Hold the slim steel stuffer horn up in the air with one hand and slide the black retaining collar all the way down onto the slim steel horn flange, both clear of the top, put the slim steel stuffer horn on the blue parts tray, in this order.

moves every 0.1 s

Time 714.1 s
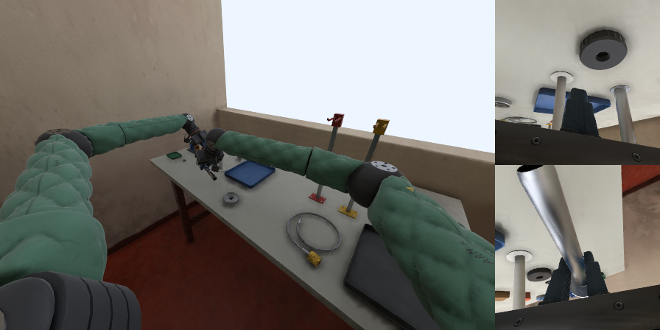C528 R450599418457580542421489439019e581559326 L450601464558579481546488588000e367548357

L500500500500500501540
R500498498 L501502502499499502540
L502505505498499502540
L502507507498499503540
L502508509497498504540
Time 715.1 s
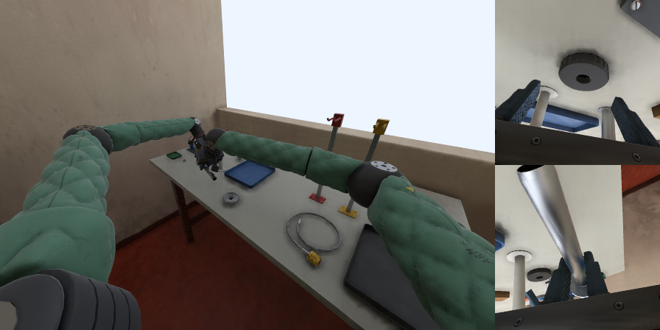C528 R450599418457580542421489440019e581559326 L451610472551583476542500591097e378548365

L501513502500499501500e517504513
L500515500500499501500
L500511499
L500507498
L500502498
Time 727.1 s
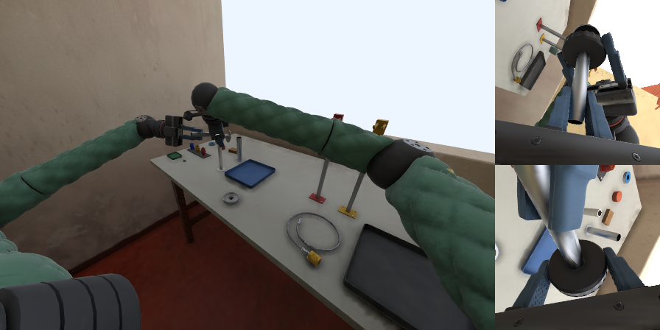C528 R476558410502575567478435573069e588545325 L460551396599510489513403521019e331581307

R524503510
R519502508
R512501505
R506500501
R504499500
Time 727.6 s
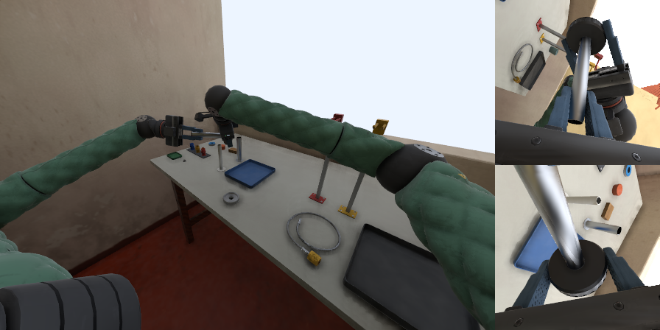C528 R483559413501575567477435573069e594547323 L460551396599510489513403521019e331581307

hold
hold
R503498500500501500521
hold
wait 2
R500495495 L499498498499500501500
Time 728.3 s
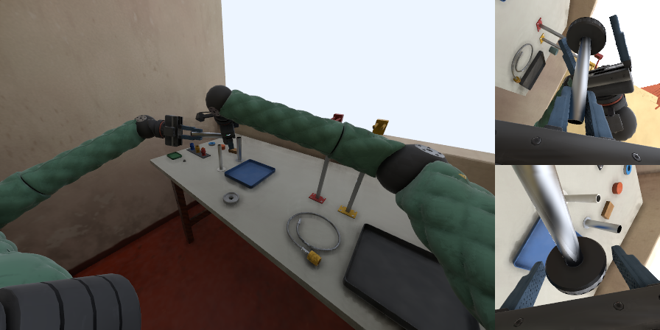C528 R484559413502575567478435573090e594547323 L460551396599510489513403521019e331582307

R501488489 L496499498498500504500
R503478481e502489498 L502502503496500508500
R504468472e503483497 L515507511494500513500
R504467471e503485497 L525511517492500516500
R503474478e501490498 L527513520492500516500
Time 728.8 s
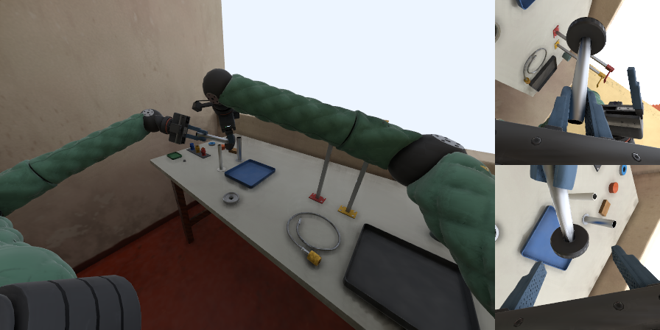C528 R485548403501574567478435573090e598540322 L464554401595527487530410531019e334573315

R502484487 L526513520492500516500
L526513520492499516500
R500497497 L525512518492499516500
L526512518492500516500
L526511519492500516500
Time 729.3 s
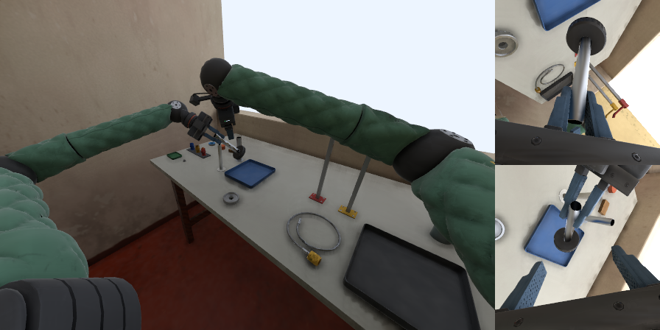C528 R485544400502575567478435573090e598538321 L478562412583552481555429544019e345557334

L526511518492500516500
L525511518492500516500e536470538
L525511518492499516500e538470536
L525510519492499516500e542471536
L525510518492500516500e547471536
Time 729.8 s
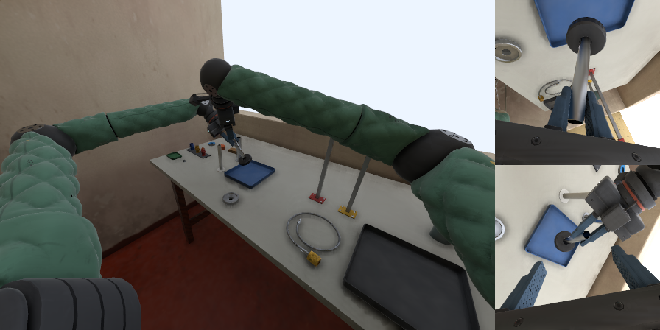C528 R485544400502575567478435573090e598538321 L491570423565571471572457554019e363542353

L524510518492500516500
L524510518492500517500
L524511518493500516500
L524510518493500516500
L520513515493500514500e550498527
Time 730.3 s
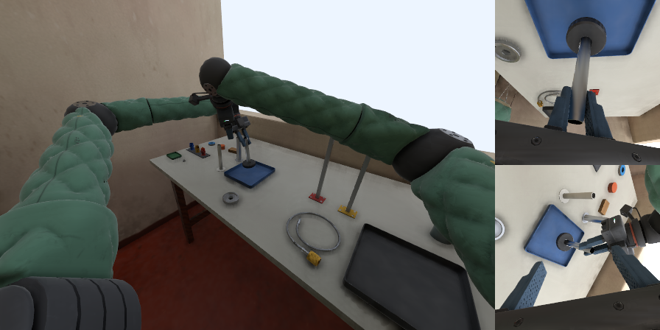C528 R485544400502575567478435573090e597538320 L503576434541581458581489558019e389529369

L515519510495500510500e538507521
L507524505498500505500
L502522501
L500516498
R500498498 L501508498
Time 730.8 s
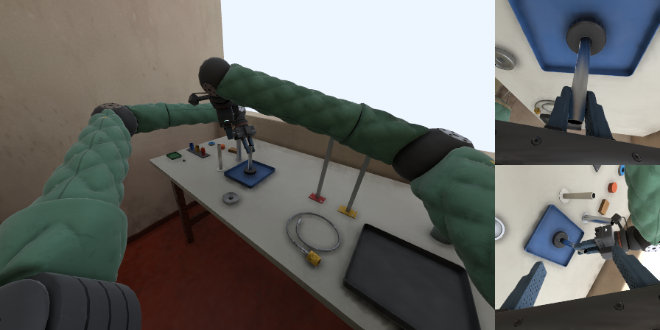C528 R484544399502575567478435573090e597538320 L507588437533583454581500558019e397533374

L501503499
hold
L500498498
hold
R500498498
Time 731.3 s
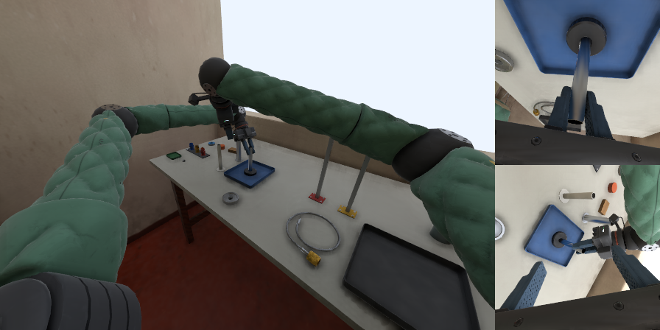C528 R484544400502575567478435573090e597538320 L507589437533583455581500558019e397534374

R501498498
hold
L500498499
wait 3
L500498498500500500525
hold
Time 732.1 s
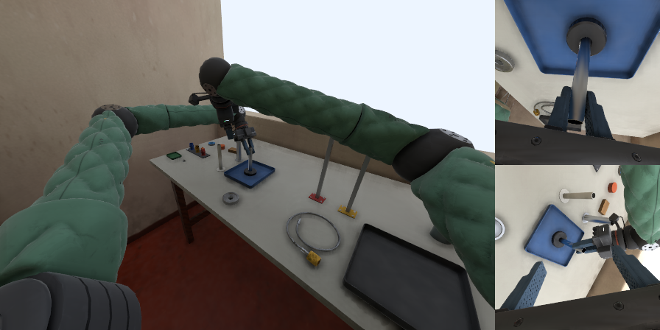C528 R485544400502575567478435573090e597538320 L507590437533583454581500558025e397534374

hold
hold
hold
hold
L500493499500500500516
L499485501e508498503
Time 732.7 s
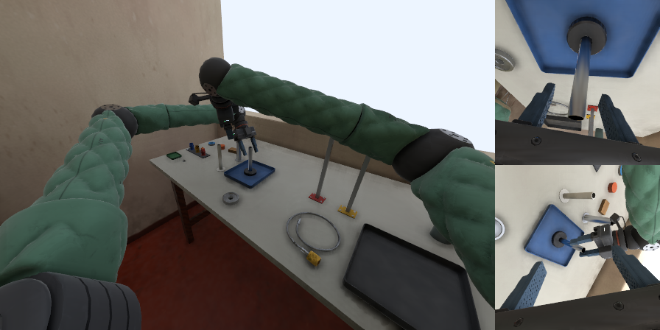C528 R485544400502575567478435573090e597538320 L507588437533583454581500558060e397534374

L497474503e509492502
L495462505e510490502
L494454507e511489502
L494453508e513489503
L495458506e513490503
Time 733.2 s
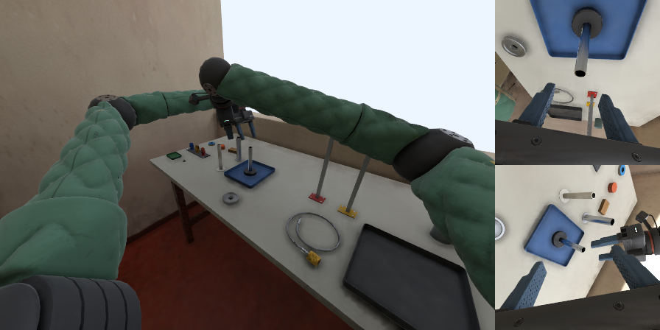C528 R485544400502575567478435573090e597538320 L504567441533583454581499558060e399527373

R500499499 L496468504e513493504
L498481502e511497504
L499492500
L500497499
hold
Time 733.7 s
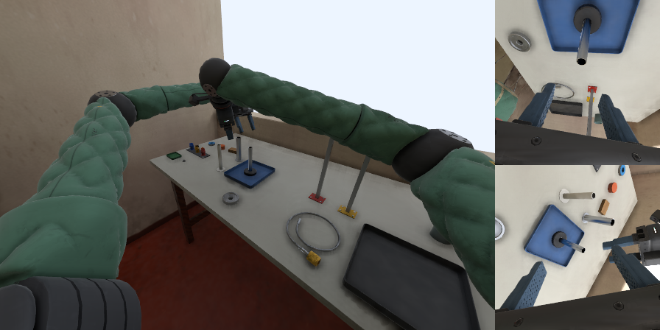C528 R484544400502575567478435573090e597538320 L503561443533583454581500558060e400524373

hold
hold
hold
L501498498
hold
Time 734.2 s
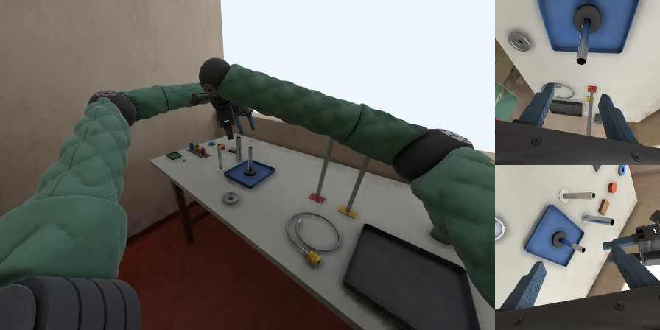C528 R484544400502575567478435573090e597538320 L503561443533583454581500558060e400524373

hold
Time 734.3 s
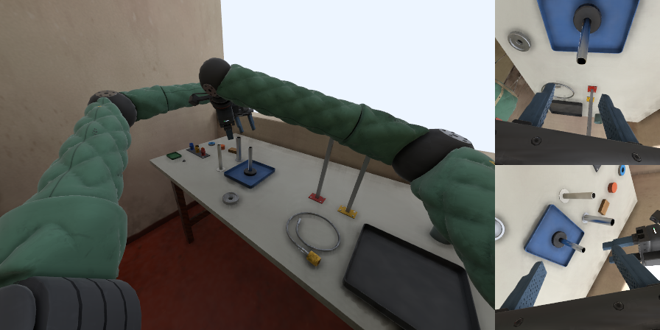C528 R484544400502575567478435573090e597538320 L503561443533583454581500558060e400524373

hold
hold
hold
hold
hold
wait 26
done
